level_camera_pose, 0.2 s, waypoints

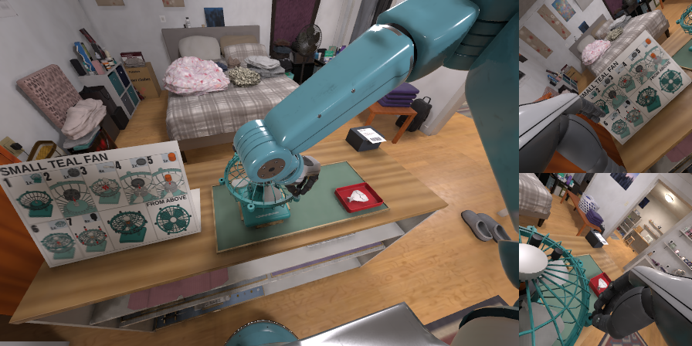R 99 340 272, 8 100 5, 85 -9 53, 4, tips 15 36 124, 24 56 125, 7 53 125. L -467 232 25, 0 100 0, 25 0 -97, 96, tips 15 12 123, 21 -106 124, 4 -106 125. Base. Head -14 46. Camera 549, 0 72 70, 100 0 0
R525585318508600505585491553004t500500500i500500500m500500500 L383558256500600500525500403096t500500500i500500500m500500500 B500500500 E500500

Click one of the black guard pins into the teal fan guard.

R525586318508600505585491553000t501514495i498491497m500494497
